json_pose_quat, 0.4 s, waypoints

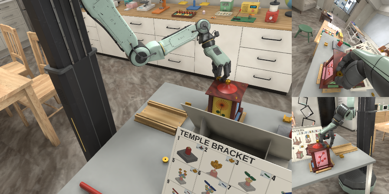R 515 360 196, 0 0 -100, 89 -46 0, 18, tips 20 38 148, 31 73 149, 8 76 149, -13 49 76. Base. Camera 744 -626 824, -47 65 -60, 85 51 -11
{"arm": {"position": [0.515, 0.360, 0.196], "rotation": [0.002, 0.855, 0.518, 0.002], "gripper": 0.018, "thumb": [0.020, 0.038, 0.148], "index": [0.031, 0.073, 0.149], "middle": [0.008, 0.076, 0.149], "ring": [-0.013, 0.049, 0.076]}, "base": [0.000, 0.000, 0.000]}

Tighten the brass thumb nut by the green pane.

{"arm": {"position": [0.516, 0.360, 0.196], "rotation": [0.002, 0.890, 0.456, 0.002], "gripper": 0.001, "thumb": [0.022, 0.061, 0.141], "index": [0.029, 0.063, 0.147], "middle": [0.008, 0.064, 0.145], "ring": [-0.013, 0.050, 0.071]}}
